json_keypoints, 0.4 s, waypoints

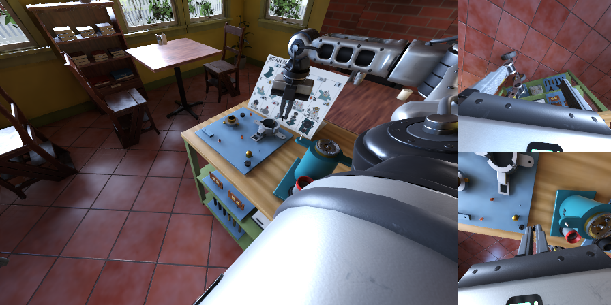R 335 -518 1014, 0 0 -100, -91 -42 0, 7. L 359 240 1004, -1 0 -100, 86 -50 0, 110. Base. Head -42 47. Camera 99 -53 1344, 51 -46 -73, -67 -74 0
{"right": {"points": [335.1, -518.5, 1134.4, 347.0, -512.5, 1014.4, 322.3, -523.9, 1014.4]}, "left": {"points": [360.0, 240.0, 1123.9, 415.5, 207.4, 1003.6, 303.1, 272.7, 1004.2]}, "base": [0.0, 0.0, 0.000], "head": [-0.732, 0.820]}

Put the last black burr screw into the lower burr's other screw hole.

{"right": {"points": [334.9, -518.5, 1134.4, 343.9, -513.9, 1014.4, 325.4, -522.4, 1014.4]}, "left": {"points": [360.0, 240.1, 1123.9, 415.6, 207.5, 1003.6, 303.1, 272.7, 1004.2]}, "base": [-108.4, 0.0, 0.000]}
